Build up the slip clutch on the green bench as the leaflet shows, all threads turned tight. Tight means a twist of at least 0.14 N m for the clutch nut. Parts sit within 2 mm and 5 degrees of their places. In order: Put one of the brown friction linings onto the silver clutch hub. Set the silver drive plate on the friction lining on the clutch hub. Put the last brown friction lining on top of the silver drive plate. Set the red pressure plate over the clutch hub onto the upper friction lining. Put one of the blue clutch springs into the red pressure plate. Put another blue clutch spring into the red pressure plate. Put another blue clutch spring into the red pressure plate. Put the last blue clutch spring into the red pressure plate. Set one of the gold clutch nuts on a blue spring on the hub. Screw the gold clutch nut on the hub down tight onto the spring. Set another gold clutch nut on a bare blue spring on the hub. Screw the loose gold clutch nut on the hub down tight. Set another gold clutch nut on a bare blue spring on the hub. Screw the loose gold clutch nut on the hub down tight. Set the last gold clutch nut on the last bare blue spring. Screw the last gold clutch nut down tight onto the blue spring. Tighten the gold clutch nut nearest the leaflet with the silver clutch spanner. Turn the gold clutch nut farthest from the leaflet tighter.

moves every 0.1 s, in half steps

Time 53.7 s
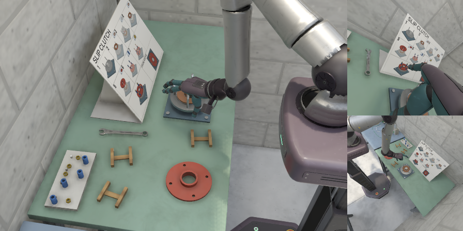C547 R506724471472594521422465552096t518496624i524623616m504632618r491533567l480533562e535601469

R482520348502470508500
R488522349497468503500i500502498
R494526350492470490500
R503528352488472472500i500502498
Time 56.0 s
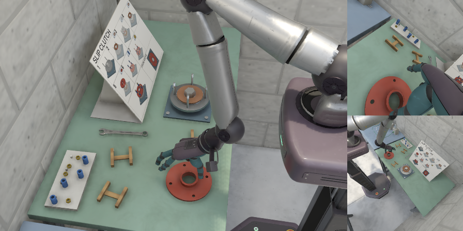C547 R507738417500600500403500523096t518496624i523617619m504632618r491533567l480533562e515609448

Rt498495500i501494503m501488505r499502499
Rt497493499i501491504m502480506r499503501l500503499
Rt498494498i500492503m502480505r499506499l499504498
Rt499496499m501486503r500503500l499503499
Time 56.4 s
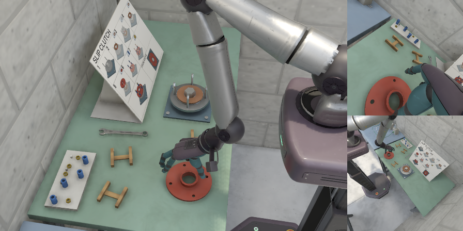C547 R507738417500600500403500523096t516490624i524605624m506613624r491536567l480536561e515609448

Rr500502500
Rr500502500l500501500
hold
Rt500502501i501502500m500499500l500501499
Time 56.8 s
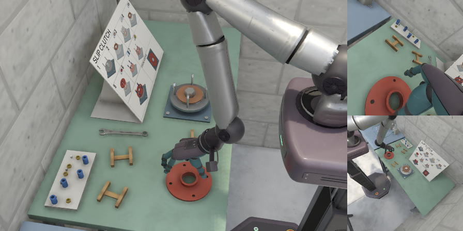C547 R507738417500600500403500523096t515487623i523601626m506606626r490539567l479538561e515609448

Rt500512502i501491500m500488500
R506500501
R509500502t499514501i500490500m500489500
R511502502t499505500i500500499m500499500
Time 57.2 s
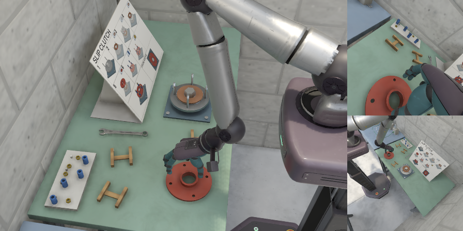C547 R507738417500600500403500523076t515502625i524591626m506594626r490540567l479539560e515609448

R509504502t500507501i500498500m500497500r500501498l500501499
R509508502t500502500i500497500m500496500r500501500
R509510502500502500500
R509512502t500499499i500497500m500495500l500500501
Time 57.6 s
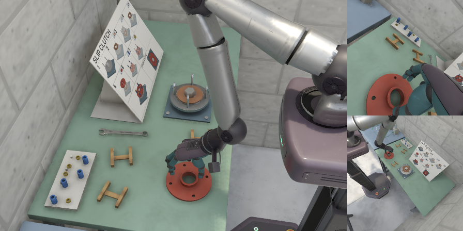C547 R509740417500600500403500524070t515505625i524589626m506590626r490541566l479540559e515611449

R509512502t500500499
R509514502t500502500
R511516502498500498500t500510500i499495500m500495499r500500498l500500499
R511518502t500501500i500501500m500499500r500499500l500500499
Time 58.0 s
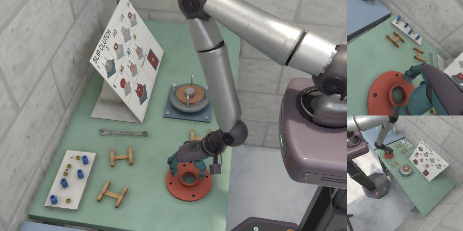C547 R510742417500600500403500524061t515509625i523585626m506586625r490541566l479539559e514614449

R508520500t500508500i500497500m500496500r500500498l500500498
R506524501t500496499i500502499m500502500r500500501l500500501
R502522500t500497500i500501500l500500501
R502518500i500502500
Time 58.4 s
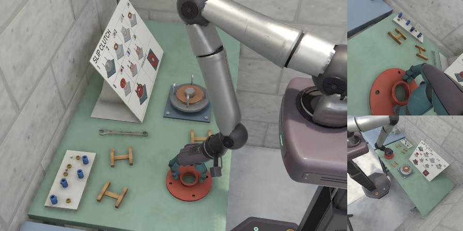C547 R510746417501600499403501524063t515509624i524586625m506586625r491540566l479539560e514618450

R502512500
hold
hold
hold
Rt500506500i500493500m500493500
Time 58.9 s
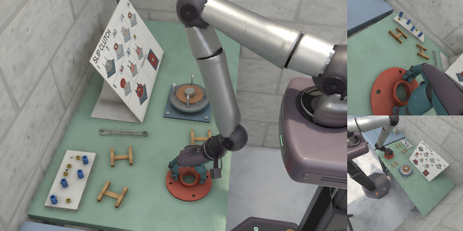C547 R510747417501600499403501524066t515506625i524587626m506587625r490540566l478539560e513620450

Rt500511500i500489500m500488500
Rt500511500i500489500m500488500
Rt500510500i500488500m500488500
Rt500505499i500499499m500498499r500500499
Rt501517497i499494499m500493498r500500497l500500498
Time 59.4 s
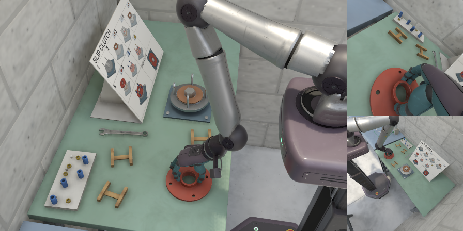C547 R510747417500600500403500524050t515513625i524577626m506578626r490540566l478539560e513620450

Rt502529494i498490498m500489496l501500497
Rt503529493i499487498m500486496r500500497
Rt503531493i499484497m499483496r499500497l501501497
Ri499483497
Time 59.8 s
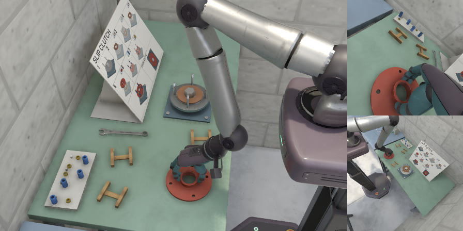C547 R511747417500600500403501524048t515515624i524578625m506578625r490540562l479540557e513620450

Rr500500497l500500498
Ri498484497r500500497l500500498
hold
Rt503531492r500501497l500501498
hold
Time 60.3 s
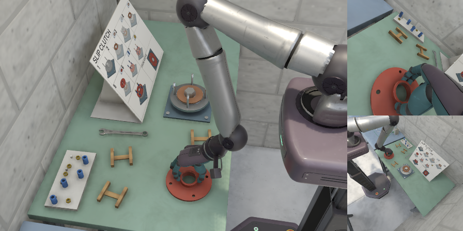C547 R510747417501600500403501524047t514515624i524577625m506577625r490541559l479540553e513620450

R502486502l500501498
R501464504
R496442517500502500500r500501499e523432511
R490422539500506502500
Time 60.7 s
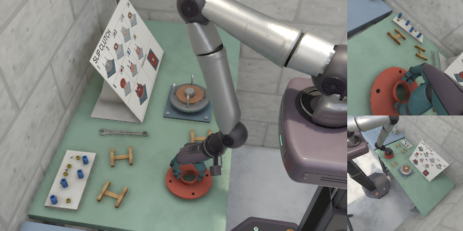C547 R510745418501600499403501524047t515515624i524577625m505577626r490541557l478541552e514615450

R482414567500508502500
R474418589500512500500r499501499
R472426606500514500500
R474436616500516500500
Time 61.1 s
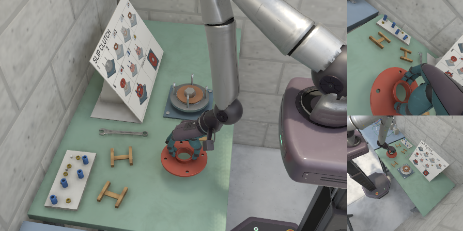C547 R506731431501600499405501530047t516515624i524577625m505577626r490543556l478541551e524597455

R479442623500516500500
R486448626500516500500
R495454628500516500500
R501460629502516502500
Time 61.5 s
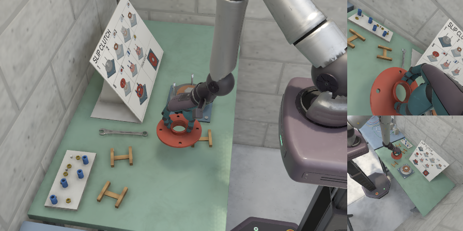C547 R503723453501600499408501539047t516515624i524578625m505577626r490543556l478541551e538585460

R508464631502518502500e575476537
R512468630502518502500e574482537
R517472627500518500500e571488536
R526480621500516500500e567498537
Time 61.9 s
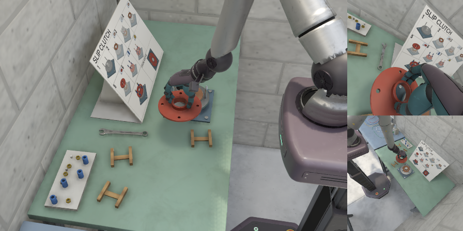C547 R504719475500600500413500548047t516515624i524578625m505577626r490543556l478541551e550581467

R530486612500514500500e563504536
R534492601500512500500
R533496589500512500500t501531492
R531498577502512500500
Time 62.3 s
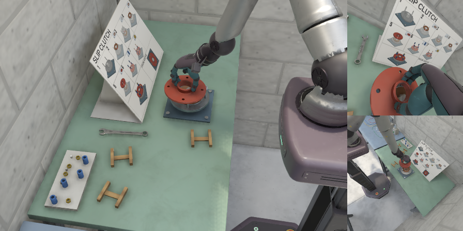C547 R509718493501600499417501555047t515515624i524577625m505577626r490543556l478541551e560583473

R526502562502510502500
R520506547
R515506530
R509502514500502500500
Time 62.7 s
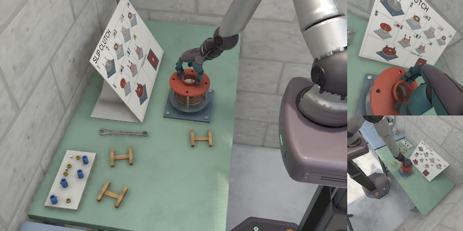C547 R513720503500600500419500559047t515515624i524577625m505577626r490543556l478541551e565586477

hold
Rm501483494
hold
hold
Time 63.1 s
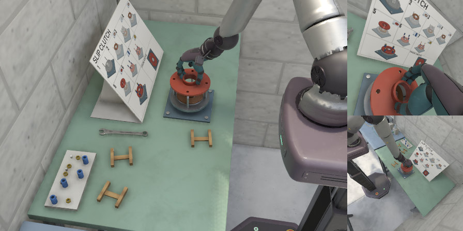C547 R513721504500600500419500559047t515515624i524577625m506577626r490543556l478541551e565586477

R502492498
hold
R501492496
R501490494
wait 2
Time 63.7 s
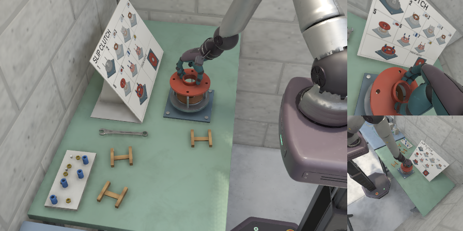C547 R513720503500600500419500559047t515515624i524577625m507577625r490543556l478541551e565586477

hold
hold
R503494497502498500500
R503498497505498497500
R503498497505498497500
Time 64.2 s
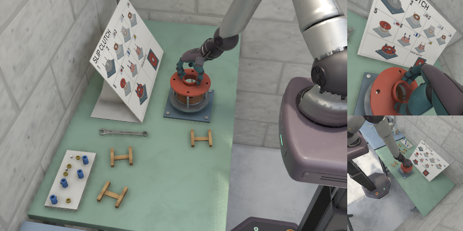C547 R514721503501600501419500559047t515515624i524577625m507577625r490543556l478541551e564586477

hold
R502496498
R502500498
R502504498
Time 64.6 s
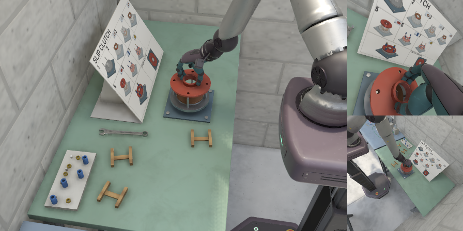C547 R514722503502600502419500558047t515515624i524577625m507577625r490543556l478541551e562586476

R502506498
R502506498
R502506498
R502502498
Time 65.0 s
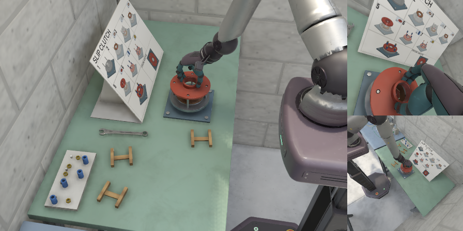C547 R514724503502600502419500558047t515515624i524577625m507577625r490543556l478541551e562588477

hold
R502494498502500500500
hold
hold
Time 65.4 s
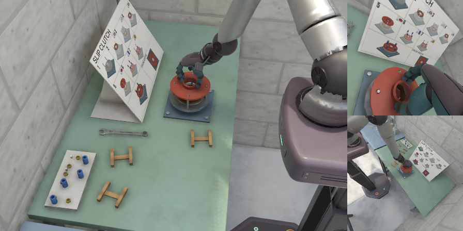C547 R514725503502600503419500558047t515515624i524577625m507577625r490543556l478541551e561589477

hold
R502506498
R502520498
R502532498
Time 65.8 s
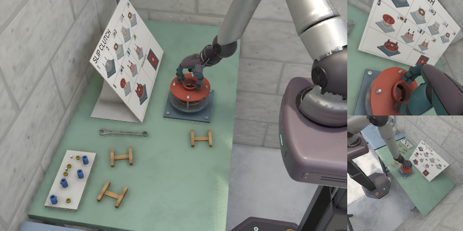C547 R514727503502600503419500558047t515515624i524577625m507577625r490543556l478541551e560590478

R502534498
R503530497
R502522498
R502512498
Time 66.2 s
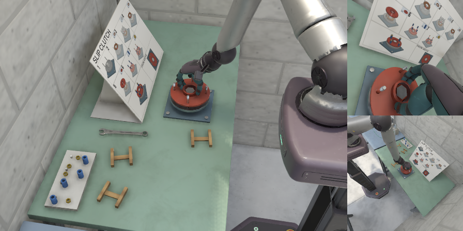C547 R514734503502600503419500558047t515515624i524577625m507577625r490543556l478541551e558596481

R502502498
hold
Rt503531492
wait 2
R502500498t501516498i499492499m500491498
Rt499500500i500499500m500499500
Rt500498500i500502500m500502500
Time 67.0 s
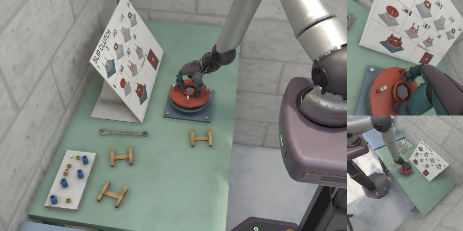C547 R514734503502600503419500558048t515514625i524577625m507577625r490543556l478541551e558597481

Rt500497500i500504500m500504500
Rt500493500i500509500m500509500r500499502l500500502
Ri499510500r501497503l500499504
Rt500497500i499509500m500504500r500498506l500499503
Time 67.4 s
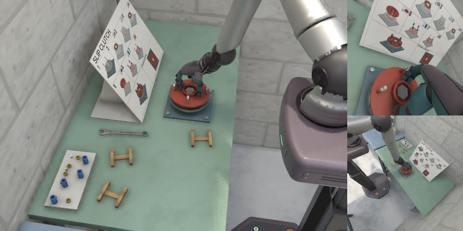C547 R514734503502600503419500558063t515507625i524585625m507585626r490541558l478541553e558597481

Ri499506500r500499504l501497504
Rt500502500i500500499r500500503l501499503
Ri500496500m499499500r500500502l501499504
Rr500500502l501500502
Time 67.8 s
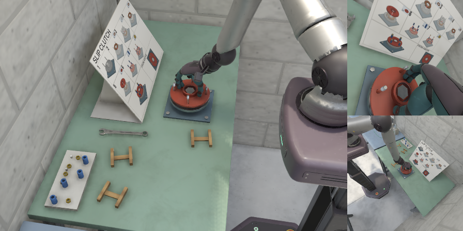C547 R513734503502600503419500558064t515508625i523588625m507586625r490540562l479539557e558597481

Rr500500502l500500502
Rr500500502l500500501
Ri501499500r500500502
Ri501498500
hold
R502486498
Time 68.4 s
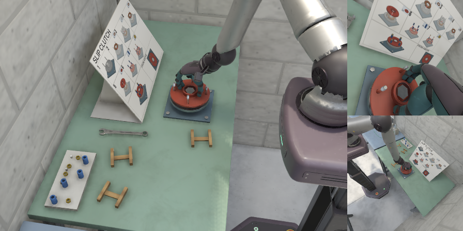C547 R514734503502600503419500558062t515508625i524585625m506585625r490540566l478539559e558597481

R502460498m500500499
R490432490503496503500
R472414475506490507500i499500500m501500500
R443418455514482515500
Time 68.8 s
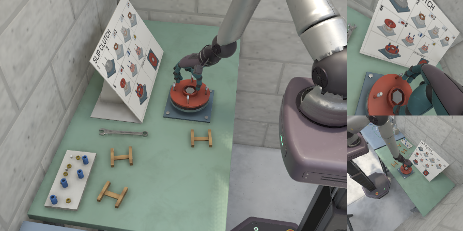C547 R511723501499600505417497556062t515508625i524585625m506585625r490540566l478539559e559590478

R417438436522470526500i500501500
R397460420530462533500
R387474414532460536500
R381480413528458533500e451540500
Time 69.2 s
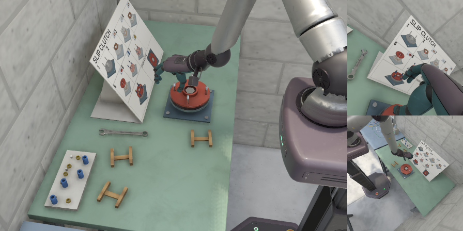C547 R492716489479596519410473535062t515508625i524585625m507585625r490540566l478539559e554588474

R379484413520458524500e450536494
R378488416513458514500e448528485
R378492416507460505500e444520475
R376496416506460501500e443520473
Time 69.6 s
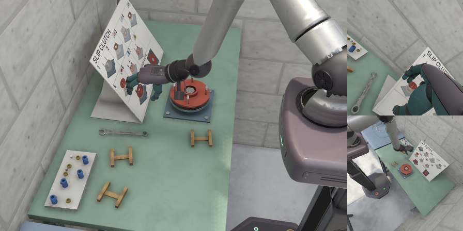C547 R470714475467592520407465510062t515508625i524585625m507585625r490540566l478539559e545593472

R376496416506460499500
R376498416506460499500
R376498416505460497500
R376502418505460497500
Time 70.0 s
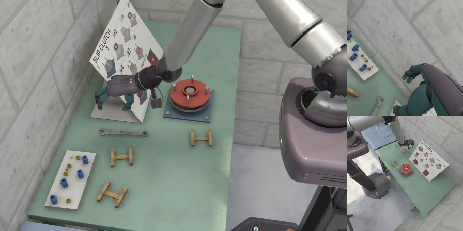C547 R448714460464592514407466486062t515508625i524585625m507585625r490540566l478539559e535597467

R378508418507460496500
R383512421507462496500
R389512424507464496500
R402512433505470497500
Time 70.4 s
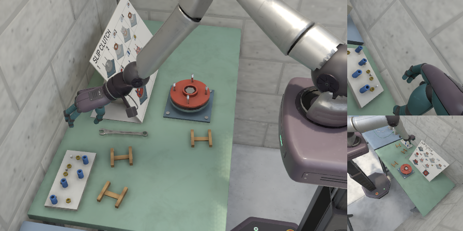C547 R428717446464593510412470464062t515508625i524585625m507585625r490540566l478539559e528608465

R416510444506474499500
R441506464504482499500
R468502484
hold
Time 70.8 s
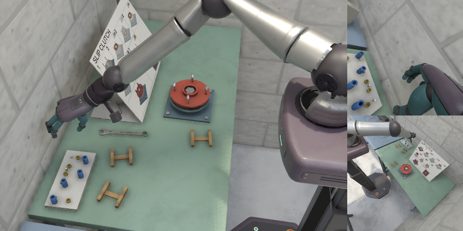C547 R418718441464593509416472454062t515508625i524585625m507585625r490540566l478539559e528625470

hold
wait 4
R504498499
hold
hold
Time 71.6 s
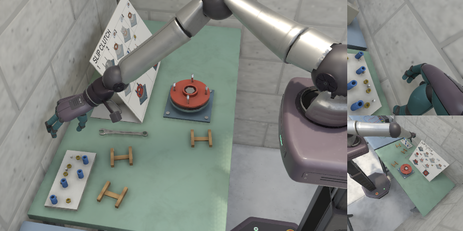C547 R418718441464593509416472454062t515508625i524585625m507585625r490540566l478539559e529626470

hold
Rt500498500i499503501m499495499
Rt500492501i496510501m498481490
Rt500485500i494516500m499463470
Rt500483498i494515498m500465455
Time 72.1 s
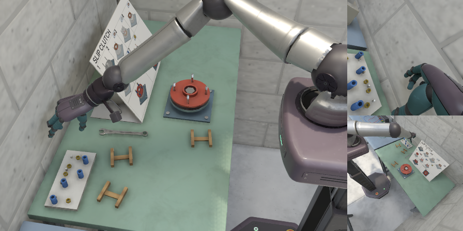C547 R418718441464593508416472454065t515497625i519599626m504555606r490540566l478539559e529626470

Rt500488497i495510497m502480461
hold
Rt500497499
Rm500500498
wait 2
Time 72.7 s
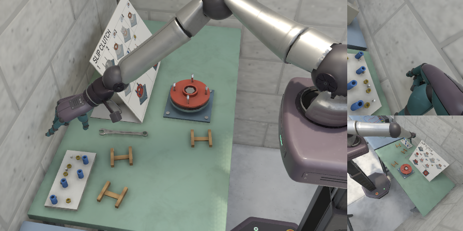C547 R418718441464593508416472454070t515488623i516602625m506544575r490540566l478539559e529626470

R510512490507500496500t500517502i499490501
R519524484513500493500t500518502i499489500
R522530479519502492500t500516501
R523530483518502490500t500512500
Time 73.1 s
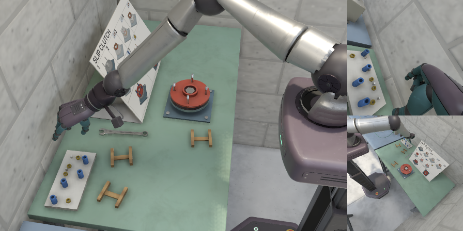C547 R420722438467593514415477453048t515504625i515590626m506544575r490540566l478539559e521617460

R521528485520502490500t500512500i500493499
R523530485520502490500t500514500i500488500
R524534480522502489500t500511500i500487500
R522534481522502489500t500509500i500488500
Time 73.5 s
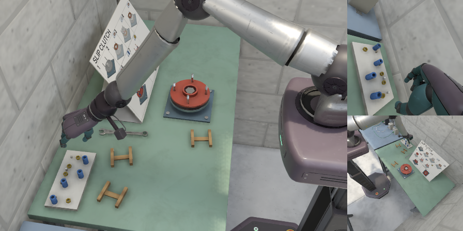C547 R424727436473593525413488452028t515519625i515579625m506544575r490540566l478539559e512610442

R522534481522502489500t500500499i500495500
R521534483522502489500t501505499i501492499m500500499r500500499l501500499
R519536486t500502500i500495500m500499500r500500501l501500500
R516534490
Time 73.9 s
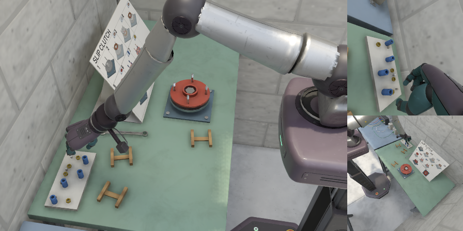C547 R427734433479591536413499452018t515523624i515570625m506544574r490540565l479539559e506610425

R511526496t500499500i500500501r500500501l500500501
Rt500511498i501489498m500501498r500500499l500500499
Rt499500500i500499500m500501500r500501500l500501500
Rt501508499i501492498m500500499r500500499l500500499
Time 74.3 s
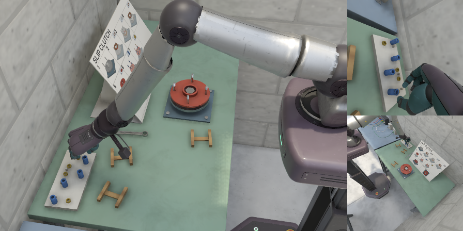C547 R428737433479591537412500452010t515529623i516564625m506544573r490540566l479539559e505612422

Rt500496501i499504501m500500501r500500501l500500501
hold
hold
hold
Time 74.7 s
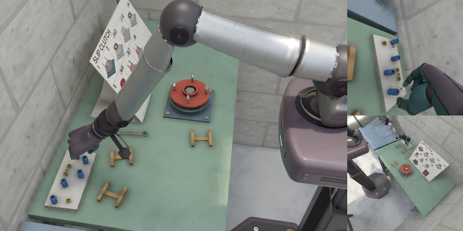C547 R429737433479591537412500452015t515525624i515568626m506544574r490540566l479539560e505612422

R502498502
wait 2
R501514504500502500500
R499530504
R499538504502502498500
R498534502
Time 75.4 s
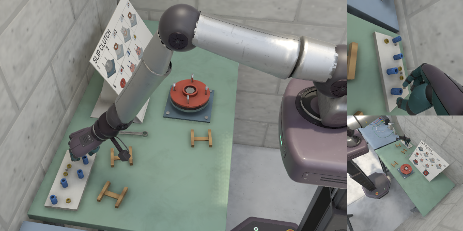C547 R428741433480591537412500453015t515525624i515568626m506544574r490540566l479539560e504616422

R502522500
hold
hold
hold
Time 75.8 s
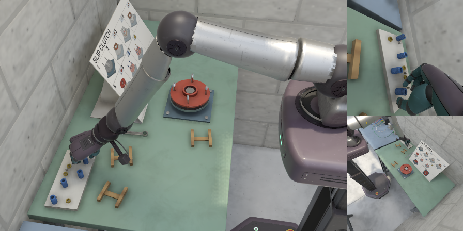C547 R428744433481591538412501453015t515525624i515568626m506544574r490540566l479539560e503618421

R502498502t500505500i500494500
hold
Rt500505500i500494500
Rt500504500i501494500
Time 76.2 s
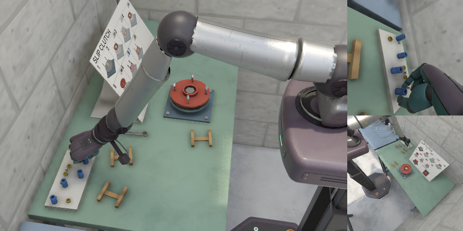C547 R428744433481591538412501453007t515530624i515562626m506544574r490540566l479539560e503618421

Rt500504500
Rt500504500
Rt500502499i500496498r500500499
Rt501506498i501491497m500500498r500500497l500500498
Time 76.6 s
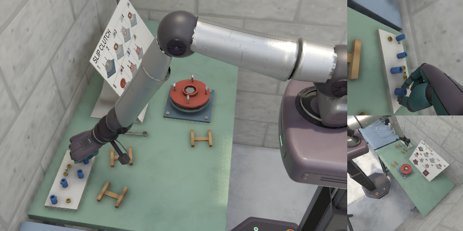C547 R428744433481591538412501453005t515531625i516559626m506544574r490540566l479539560e503618421

Ri501492497m500500497l501500497
Rt501508498i501493498r500500497
Rm500500497r500500497l501501497
Rm500500497r500500497
Rm500500497r500500497l500500498
